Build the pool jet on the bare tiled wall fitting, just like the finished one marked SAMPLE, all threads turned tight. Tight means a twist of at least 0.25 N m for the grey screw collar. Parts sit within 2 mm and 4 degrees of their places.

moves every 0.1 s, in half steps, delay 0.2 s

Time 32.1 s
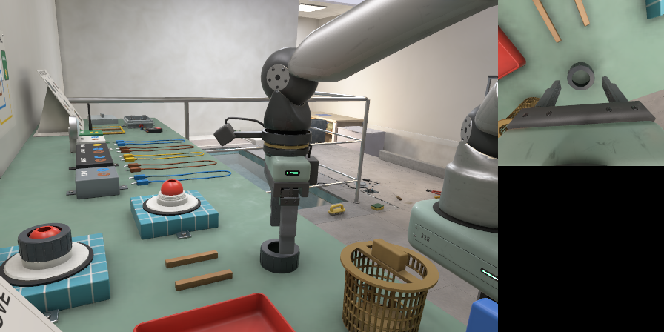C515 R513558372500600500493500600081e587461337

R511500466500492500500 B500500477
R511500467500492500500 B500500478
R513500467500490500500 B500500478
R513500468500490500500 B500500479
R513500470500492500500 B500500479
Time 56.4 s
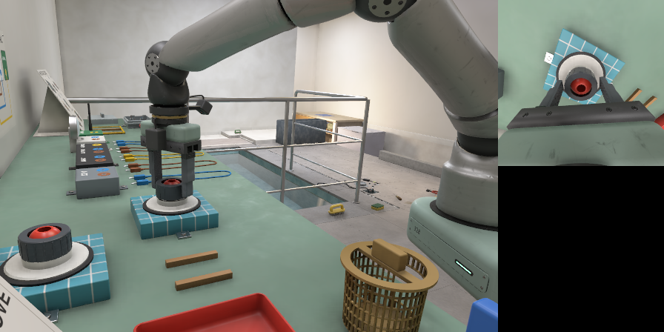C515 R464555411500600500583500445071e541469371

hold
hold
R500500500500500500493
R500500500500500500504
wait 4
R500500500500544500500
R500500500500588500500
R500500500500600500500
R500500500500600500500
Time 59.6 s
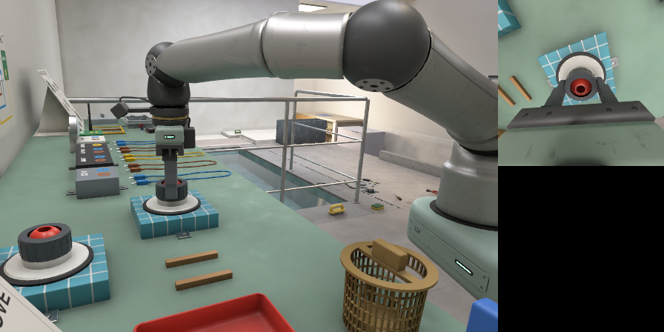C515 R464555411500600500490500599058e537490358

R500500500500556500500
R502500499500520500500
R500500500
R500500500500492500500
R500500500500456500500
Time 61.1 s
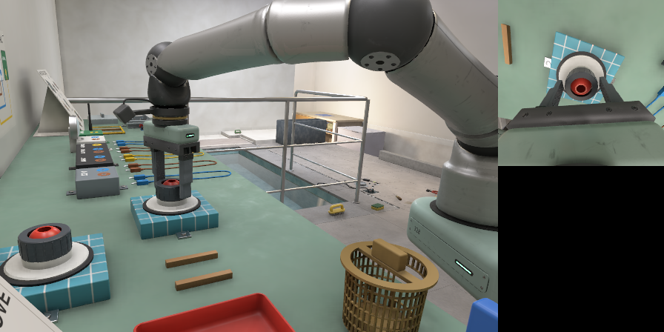C515 R464555410500600500419500559070e538484360

R500500500500402500500
R500498500502400499500
R500498500500400500500
R500500500499400498500
R501500502499400498500
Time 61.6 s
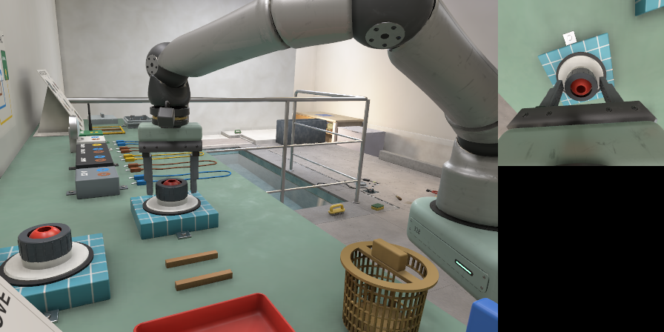C515 R464555411500600501406500467070e540477364

R499500498500400500500
R500500500500400500500
R500500500500400500500e503490510
R500500500500400500500e501496502
R500500500500402500500e499500498
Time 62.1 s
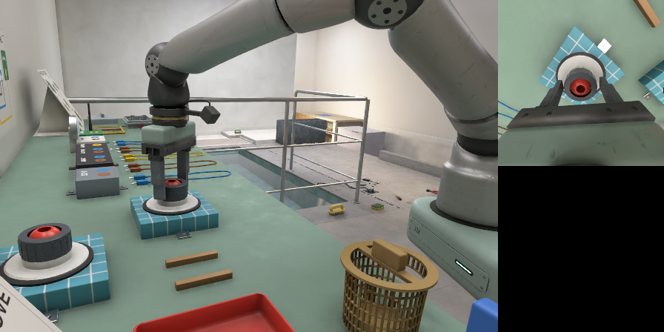C515 R464555410500600500474500403070e541471370

R501500502500400500500e501498502
R500500500500400500500e500500500
R500498500500408500500e500500500
R500500500500442500500
hold
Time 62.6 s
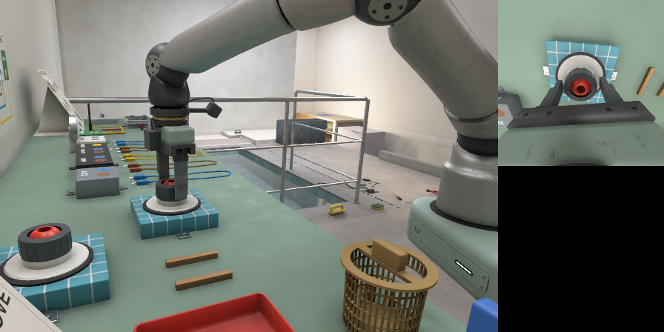C515 R464555411500600500565500424070e541470370

hold
R500500500500500500482
hold
hold
hold
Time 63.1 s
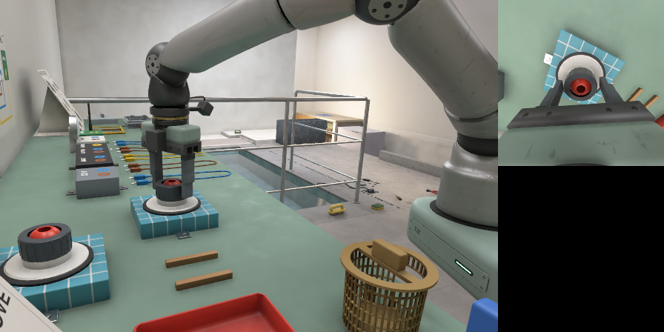C515 R464555411500600500582500443062e541470370

hold
R500500500500502500493
R500500500500502500504
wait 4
R500500500500542500492
R500500500500584500500
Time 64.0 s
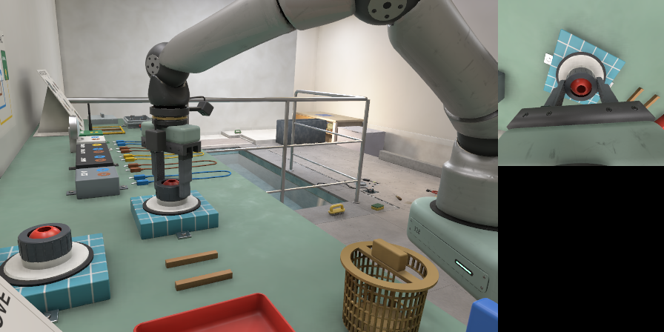C515 R464555411500600500582500442059e541470370

R500500500500598500500
R500500500500600500500
R500500500500600500500
R500500500500598500500
R500500500500598500500
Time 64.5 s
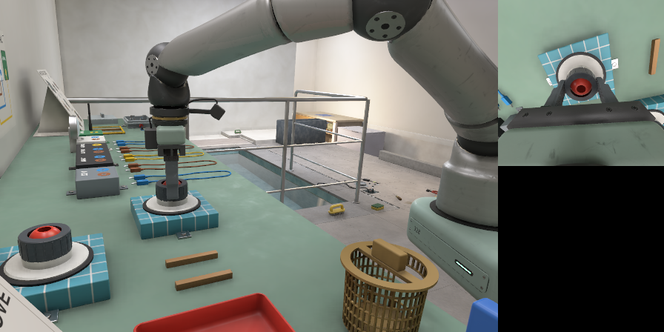C515 R464555411500600500515500401059e540475366

R500500500500600500500
R500500500500600500500
R500500500500600500500
R500500500500600500500
R500500500500600500500
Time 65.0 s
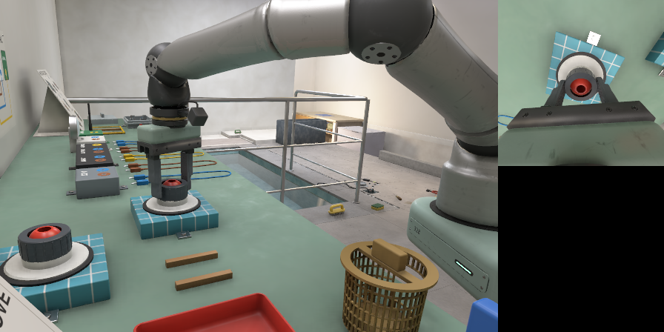C515 R464555411500600500427500431059e539482361

R500500500500598500500
R500500500500598500500
R500500500500600500500
R500500500500600500500
R500500500500600500500e499506498
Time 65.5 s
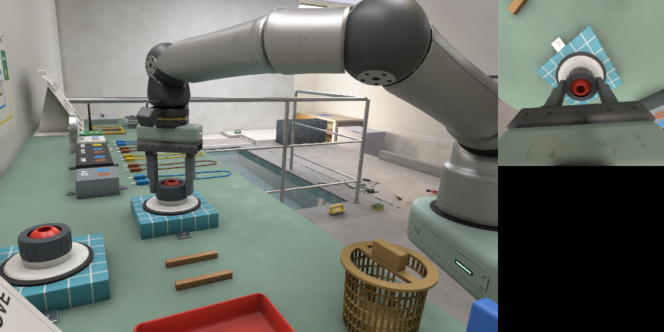C515 R464556411500600500402500520059e538488358

R500500500500596500500
R500500500500584500500
R502500499500570500500e499504498
R502500499500554500500e502486504
R500500500500542500500e503482505
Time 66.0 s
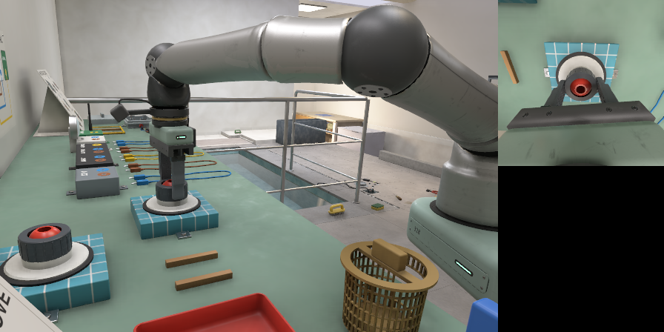C515 R464556411500600500454500589059e537492357

R500500500500532500500
R502500499500526500500
R502500499500524500500
R502500499500522500500
R502500499500518500500
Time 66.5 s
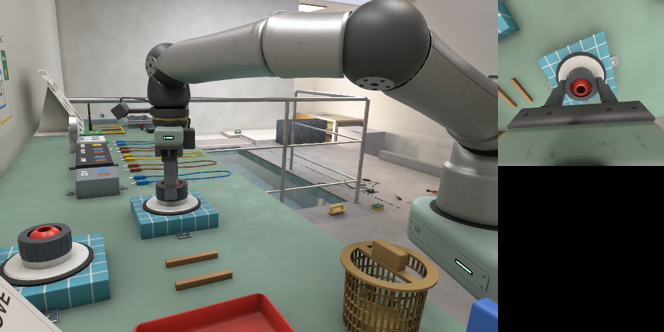C515 R464556411500600500486500599059e537490358

R500500500500496500500
hold
hold
hold
hold
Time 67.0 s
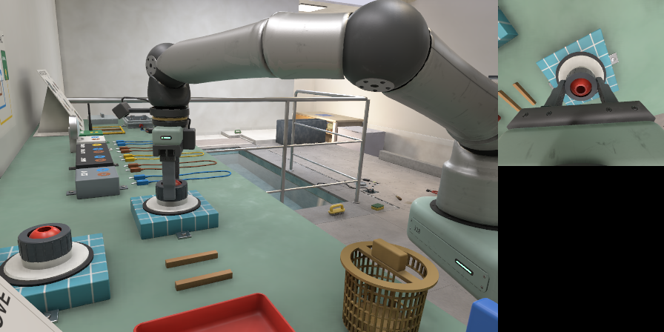C515 R464556411500600500491500600058e537490358

R500500500500512500500
R500500500500528500500
R500500500500538500500
R500500500500542500500
R500500500500542500500
R500500500500538500527
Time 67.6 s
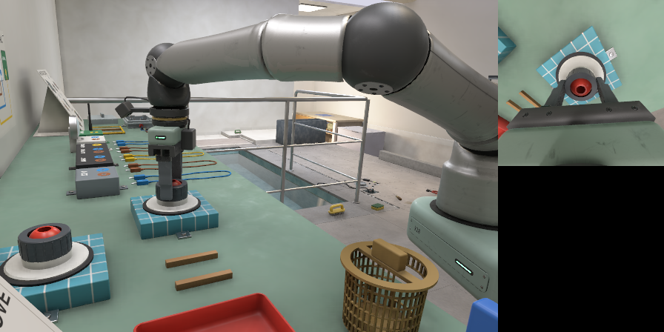C515 R464556411500600500510500599058e537491357

R502500499500526500500
R500500500500512500500
hold
R500498500
R502484499
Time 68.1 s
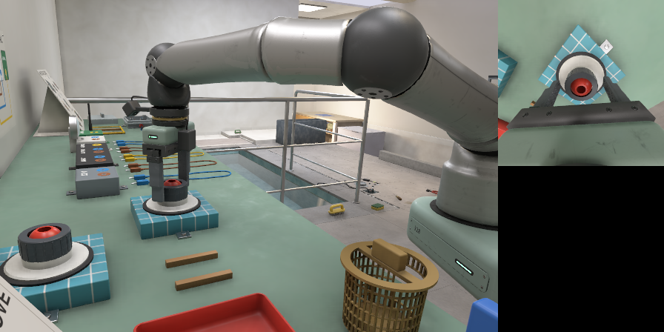C515 R464556411500600500531500595085e537492357

R501466502
R504448503
R505436502
R511428504
R514430506
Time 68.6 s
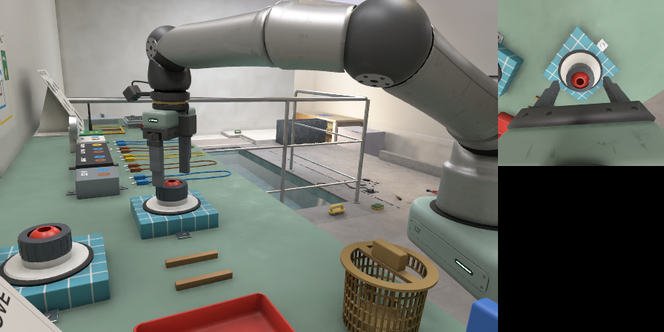C515 R465547411500600500532500595085e538489358

R515440508
R512456505
R507470505
R504482503
R503490501
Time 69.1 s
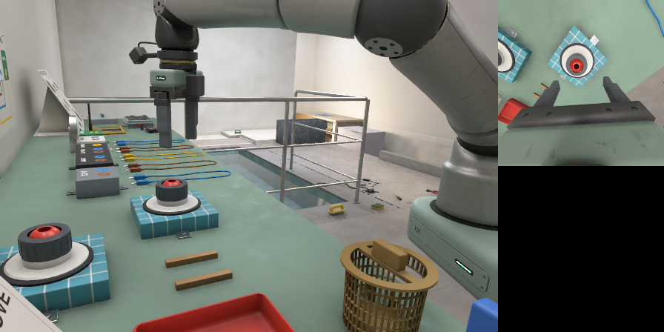C515 R468531412500600500532500595085e541480359

R503492501
hold
R500498500
hold
hold
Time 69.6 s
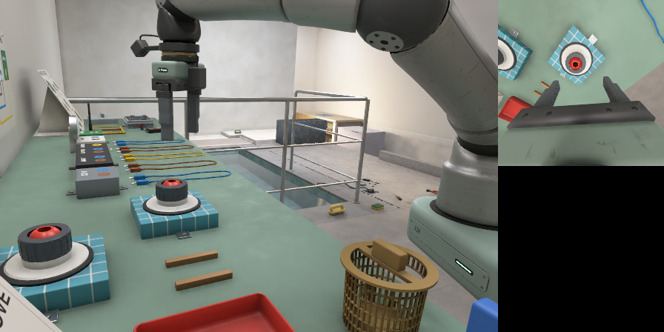C515 R469528413500600500532500595085e541479360

hold
hold
hold
hold
hold
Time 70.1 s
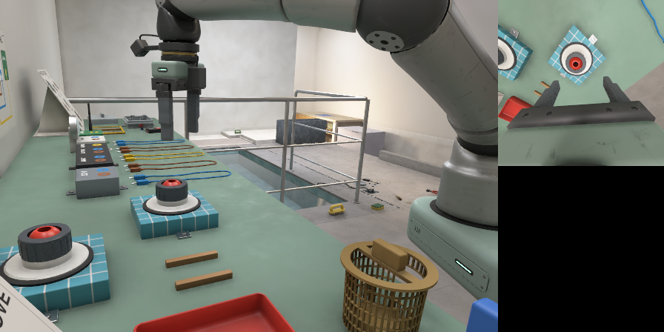C515 R469528413500600500532500595085e542479360

hold
hold
hold
hold
hold
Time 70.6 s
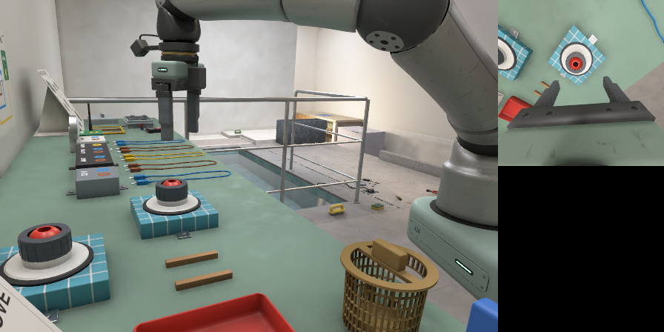C515 R469528413500600500532500595085e542479360

done
